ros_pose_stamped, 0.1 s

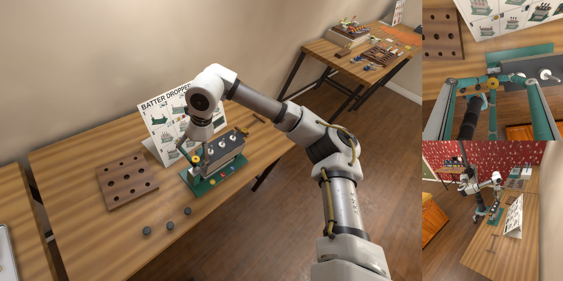R 500 -380 1049, 0 0 -100, -72 -69 0, 24, tips 0 -18 199, 16 9 199, -16 10 199. Base. Camera 266 -92 1627, 34 -53 -78, -73 -67 13
pose: {position: {x: 0.5004, y: -0.3798, z: 1.0489}, orientation: {x: -0.919, y: 0.394, z: 0.001, w: 0.002}}
gripper: {position: 0.0244}
thumb: {thumb_x: 0.0000, thumb_y: -0.0181, thumb_z: 0.1990}
index: {index_x: 0.0162, index_y: 0.0094, index_z: 0.1986}
middle: {middle_x: -0.0161, middle_y: 0.0100, middle_z: 0.1988}
base: {forward: 0.0000, left: 0.0000, turn_left: 0.000}

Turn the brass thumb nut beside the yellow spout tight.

pose: {position: {x: 0.4998, y: -0.3799, z: 1.0494}, orientation: {x: -0.763, y: 0.646, z: 0.001, w: 0.002}}
gripper: {position: 0.0091}
thumb: {thumb_x: 0.0000, thumb_y: -0.0082, thumb_z: 0.1961}
index: {index_x: 0.0054, index_y: 0.0038, index_z: 0.1948}
middle: {middle_x: -0.0057, middle_y: 0.0022, middle_z: 0.1949}
